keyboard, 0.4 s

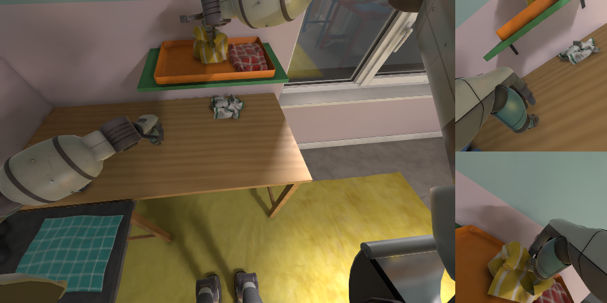R -76 289 825, -5 87 50, -9 -50 86, 0, tips 21 52 150, 29 72 154, 6 73 154. L -301 569 480, -1 98 18, 11 18 -98, 24, tips 21 -36 153, 30 -80 155, 5 -80 155. Base. Head -6 54. Camera 748, 0 81 58, 100 0 0

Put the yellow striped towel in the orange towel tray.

R> d3 f33 s23 k5
